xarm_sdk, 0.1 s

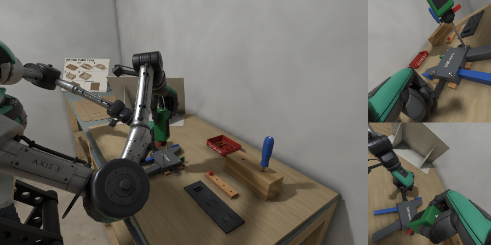R 479 -25 234, 0 -3 -100, 72 69 -2, 35, tips 21 21 124, 19 72 126, 4 70 125, -12 68 121, -27 66 109. L 514 133 41, 22 -17 -96, -75 60 -28, 0, tips 21 -44 80, 17 -47 124, 6 -43 74, -10 -40 66, -22 -38 59. Base. Camera 190 -629 508, 49 77 -40, 84 -53 0
right.set_servo_cartesian([478.7, -25.3, 233.6, -179.1, 1.1, 133.9])
right.set_gripper_position(310)
right.move_thumb(20.8, 20.8, 124.3)
right.move_index(19.1, 71.6, 125.7)
right.move_middle(3.6, 70.1, 124.9)
right.move_ring(-12.2, 68.3, 121.1)
right.move_little(-27.2, 66.5, 109.3)
left.set_servo_cartesian([513.8, 133.3, 41.2, -163.9, 0.3, -128.3])
left.set_gripper_position(0)
left.move_thumb(21.3, -43.9, 80.5)
left.move_index(17.4, -46.6, 124.0)
left.move_middle(6.1, -43.4, 74.1)
left.move_ring(-9.9, -40.0, 66.3)
left.move_little(-21.8, -38.3, 59.4)
base.move(0.0, 0.0, 0.0)

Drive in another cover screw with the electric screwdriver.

right.set_servo_cartesian([478.9, -25.2, 238.3, -179.1, 1.1, 136.4])
right.set_gripper_position(177)
right.move_thumb(20.7, 56.8, 111.3)
right.move_index(20.1, 49.6, 118.7)
right.move_middle(4.6, 59.1, 120.9)
right.move_ring(-12.0, 66.0, 120.3)
right.move_little(-27.1, 66.4, 109.3)
left.set_servo_cartesian([513.4, 134.6, 36.4, -164.3, 0.3, -128.2])
left.move_thumb(21.8, -44.1, 81.0)
left.move_index(16.2, -48.6, 124.5)
left.move_middle(5.9, -43.2, 73.9)
left.move_ring(-10.1, -39.4, 66.3)
left.move_little(-21.7, -38.4, 59.3)
base.move(-0.1, 0.1, 0.0)
